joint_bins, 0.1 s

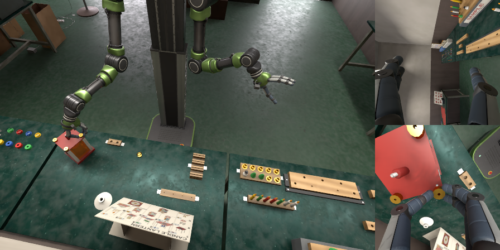R joints 19 10 81 -15 -54 -156, 561 -410 200, 0 0 -100, -78 62 0, 16, tips 0 -16 144, 12 17 146, -12 17 146. L joints 60 -5 132 0 -85 0, 339 664 512, 49 86 -14, -7 -12 -99, 126, tips 0 75 145, 12 -74 147, -12 -74 147. Torso joints 832. Base. Camera 1081 280 1176, -58 -6 -81, -14 99 3

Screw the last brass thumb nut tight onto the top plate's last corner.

128 128 128 128 128 128 2 128 128 128 128 128 128 128 128 128 128 128 128 128 128 128 255 128 128 128 128 128 128 128 128 128 128 128 128 128
